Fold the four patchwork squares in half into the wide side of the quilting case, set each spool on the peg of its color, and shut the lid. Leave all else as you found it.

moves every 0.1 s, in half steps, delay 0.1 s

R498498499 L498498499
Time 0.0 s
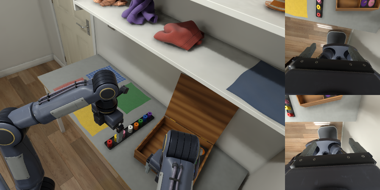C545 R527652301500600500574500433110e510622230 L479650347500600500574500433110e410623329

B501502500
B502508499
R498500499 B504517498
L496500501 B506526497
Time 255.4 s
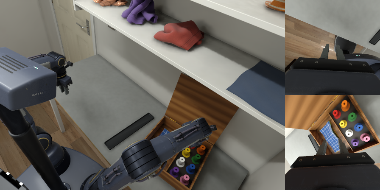C545 R573698376507591541532537412038e507625308 L403702445500600500587500451023e365625379

R515446545521532502500
R514446546521530502500
R514444546523530501500
R515444545523530501500
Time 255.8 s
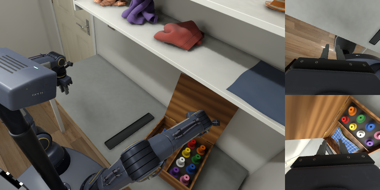C545 R576687386515584552511551414038e507625307 L403702445500600500587500451023e365625379

R515446544523530501500
R515446545521530502500
R515448544521530502500
R515454544522530504500
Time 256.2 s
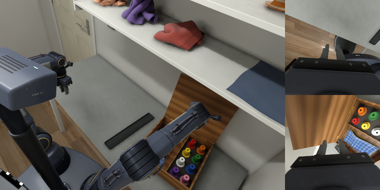C545 R580676396526576560492564423038e507625308 L403702445500600500587500451023e365625379

R514458542524530503500
R514464540521528502500
R513468536519526501500
R512474532515522502500
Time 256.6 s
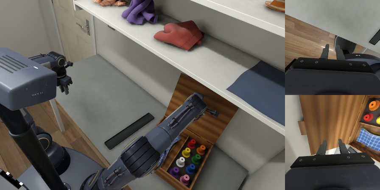C545 R583667405538567564475574437038e507625310 L403702445500600500587500451023e365625379

R510480526513518500500
R508486519510514499500
R506492513510512499500
R503496510506508500500
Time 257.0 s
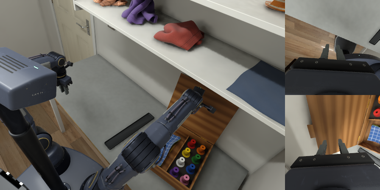C545 R585663411546561564467579449038e507625314 L403702445500600500587500451023e365625379

R502496506504504501500
hold
hold
hold
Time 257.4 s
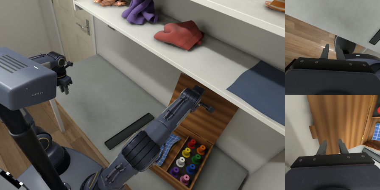C545 R586663413548559565465581453038e507624315 L403702445500600500587500451023e365625379

hold
R501496502500502500534
R506490507
R514484513500500500500
R520482517
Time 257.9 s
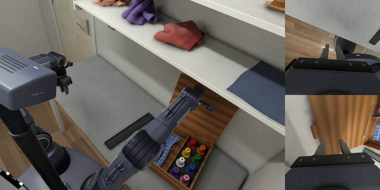C545 R587661414549559564464581453054e508625316 L402702445500600500587500451023e365625379

R526482526
R529486535
R531492541
R531496541
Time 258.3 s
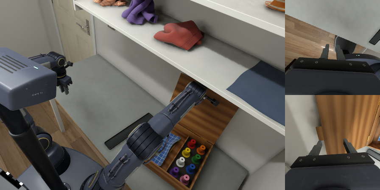C545 R593658420548559564464581453072e511626323 L403702445500600500587500451023e365625379

R530496537
R524496531
R520498525
R516500520
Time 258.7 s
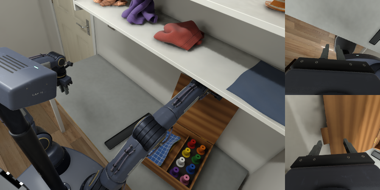C545 R599658428548559564464581453072e515630333 L403702445500600500587500451023e365625379

R513500517
R510500512
R506504507
R503506503
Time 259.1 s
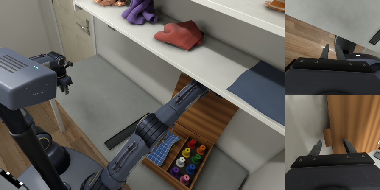C545 R601659432549559564464581453072e518632338 L403702445500600500587500451023e365625379

R501510502
R498510499
R498508499
R499504498
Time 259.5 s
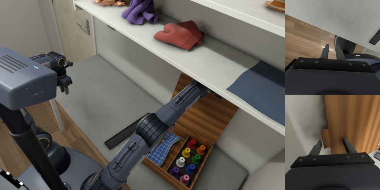C545 R602661432549559565464581453072e518633339 L403702445500600500587500451023e365625379

R499504498
hold
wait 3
R497498497
R494496495
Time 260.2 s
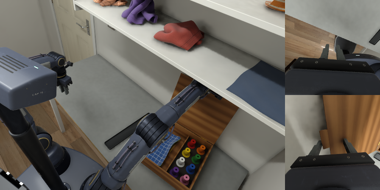C545 R602662432549559565464581453072e518633339 L403702445500600500587500451023e365625379

R493494492
R492494488
R492496488
R492496488
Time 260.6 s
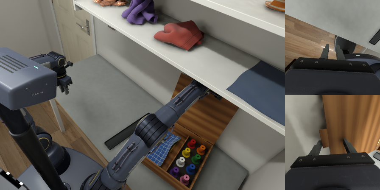C545 R601661431549559565465581453072e517632337 L403702445500600500587500451023e365625379

R490498488
R492496488
R492498488498500501500
R492498488
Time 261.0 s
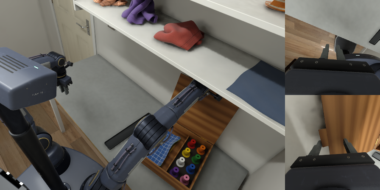C545 R599661429549559565465581453073e516631335 L403702445500600500587500451023e365625379

R490498488
R490498488
R491498490
R493498490
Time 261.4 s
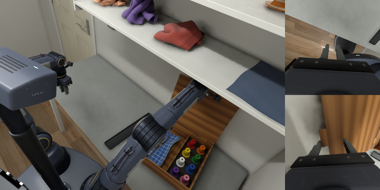C545 R598660427549559564464581453073e515629333 L403702445500600500587500451023e365625379

R490498488
R490498488499500502500
R490498488
R493498490498500501500
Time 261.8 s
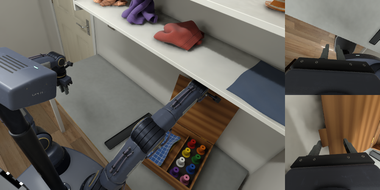C545 R596660425548560564464580452073e514629331 L402702445500600500587500451023e365625379

R492498488
R492498488
R492498488498500501500
R492498488
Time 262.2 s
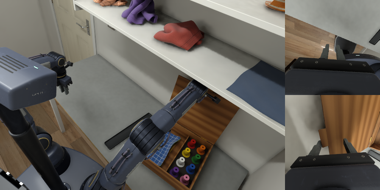C545 R595660423548560564464580452073e513628329 L403702445500600500587500451023e365625379

R492498488
R493498490
hold
hold
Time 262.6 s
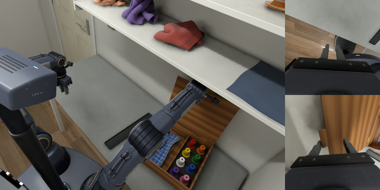C545 R593660421548561563464579451073e512627327 L402702445500600500587500451023e365625379

hold
R497496497501500502500
R494496493
R493496490501498502500
R490498486
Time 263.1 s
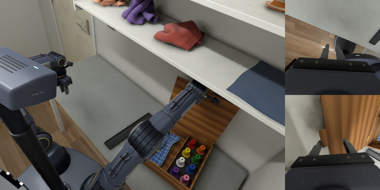C545 R593660420547561563463579451072e512627326 L403702445500600500587500451023e365625379

R489498484498500501500
R487498485
R487498485
R489500484
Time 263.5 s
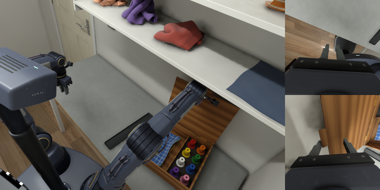C545 R591659418547562563463578450072e511626323 L403702445500600500587500451023e365625379

R489500484
R489498484
R487498483
R487498483499500502500
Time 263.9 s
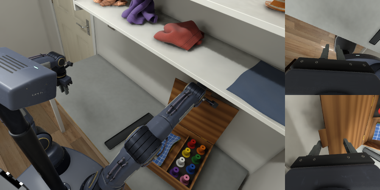C545 R589660415547562563463578450072e509625320 L403702445500600500587500451023e365625379

R487498483
R487500483
R486502479
R483500478
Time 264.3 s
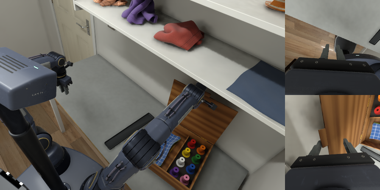C545 R586660412546563562462578450072e508625316 L403702445500600500587500451023e365625379

R482500474498500501500
R479502473
R476504469498500501500
R476504468499500502500
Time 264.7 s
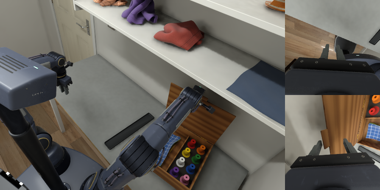C545 R582660407546564562462577449072e506624310 L403702445500600500587500451023e365625379

R475504466
R475506466499500502500
R474508468
R476506469498500501500
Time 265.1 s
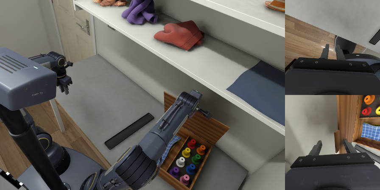C545 R577662400545565561461576448073e504624302 L403702445500600500587500451023e365625379

R480506475
R483506478
R487504483498500501500
R490502488
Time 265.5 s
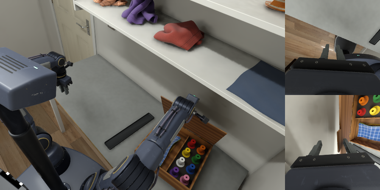C545 R574663395545565561461576448073e502625296 L403702445500600500587500451023e365625379

hold
R497500497
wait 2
R499498496500500500495
R498502492
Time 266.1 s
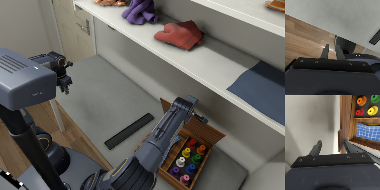C545 R573664394545566560461575447073e502626294 L403702445500600500587500451023e365625379

R492506488502500499500
R489512483
R483516478500500500495
R482518474
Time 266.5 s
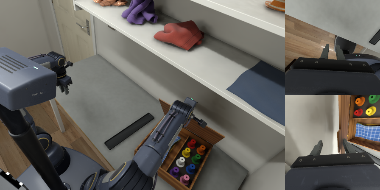C545 R571666391545565561461576448063e501626292 L403702445500600500587500451023e365625379

R479520473500500500495
R478520469
R478520469501498502495
R478518469
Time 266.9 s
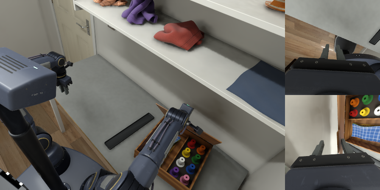C545 R567670386545566560461576448053e499628285 L403702445500600500587500451023e365625379

R478518469501498502495
R476520468501496504500
R475524466504494505495e493522456
R475524466504492505500
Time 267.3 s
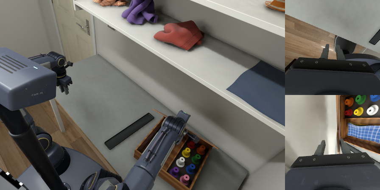C545 R563675379542566562460575447043e496630278 L403702445500600500587500451023e365625379

R475526466504490507495
R476526468504490507500
R478528467506490507495
R477530465507488508500
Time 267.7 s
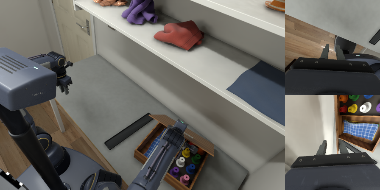C545 R558680373535565567460575447033e495636269 L403702445500600500587500451023e365625379

R477534465507488508500
R476536468505486509500
R476536469505486511500
R479536471507486510500
